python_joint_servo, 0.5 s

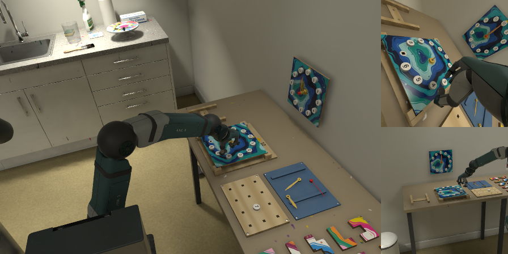R joints 64 13 105 24 -1, 315 -517 70, 0 0 -100, 45 -90 0, 19, tips 17 23 106, 17 71 108, 6 43 75. Torso joints 423. Base. Camera -491 -188 872, 77 -17 -61, -28 -96 -9
arm.servo_j([1.125, 0.222, 1.836, 0.416, -0.019])
arm.gripper.move(0.019)
arm.move_thumb(0.017, 0.023, 0.106)
arm.move_index(0.017, 0.071, 0.108)
arm.move_middle(0.006, 0.043, 0.075)
torso.move(0.423)
base.move(0.000, 0.000, 0.000)

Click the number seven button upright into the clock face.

arm.servo_j([1.128, 0.220, 1.837, 0.419, -0.015])
arm.move_middle(0.006, 0.044, 0.074)
base.move(-0.020, 0.000, 0.003)
